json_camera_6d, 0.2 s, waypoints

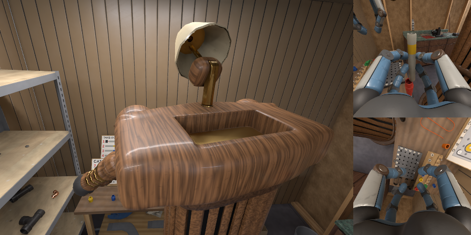R 208 267 1272, -6 92 39, 40 -34 85, 50, tips 0 -35 179, 35 0 179, 0 35 179, -35 0 179. L 22 380 1161, 98 14 -15, -9 -38 -92, 31, tips 0 25 179, 26 0 179, 0 -26 178, -25 0 178. Base. Camera 1127, 5 -92 -39
{"right": {"position": [0.208, 0.267, 1.272], "rotation": [-0.917, -0.202, 0.344, 0.395, -0.338, 0.854], "gripper": 0.050, "thumb": [0.000, -0.035, 0.179], "index": [0.035, 0.000, 0.179], "middle": [0.000, 0.035, 0.179], "ring": [-0.035, 0.000, 0.179]}, "left": {"position": [0.022, 0.380, 1.161], "rotation": [0.186, -0.913, 0.363, -0.085, -0.383, -0.920], "gripper": 0.031, "thumb": [0.000, 0.025, 0.179], "index": [0.026, 0.000, 0.179], "middle": [0.000, -0.026, 0.178], "ring": [-0.025, 0.000, 0.178]}, "base": [0.000, 0.000, 0.000]}

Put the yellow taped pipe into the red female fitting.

{"right": {"position": [0.208, 0.267, 1.272], "rotation": [-0.917, -0.202, 0.345, 0.396, -0.338, 0.854], "gripper": 0.049, "thumb": [0.000, -0.035, 0.179], "index": [0.035, 0.000, 0.179], "middle": [0.000, 0.034, 0.179], "ring": [-0.035, 0.000, 0.179]}, "left": {"position": [0.022, 0.379, 1.167], "rotation": [0.190, -0.912, 0.363, -0.080, -0.382, -0.920], "gripper": 0.016, "thumb": [0.000, 0.018, 0.176], "index": [0.018, 0.005, 0.175], "middle": [-0.004, -0.018, 0.175], "ring": [-0.017, -0.004, 0.174]}, "base": [0.000, 0.000, 0.000]}
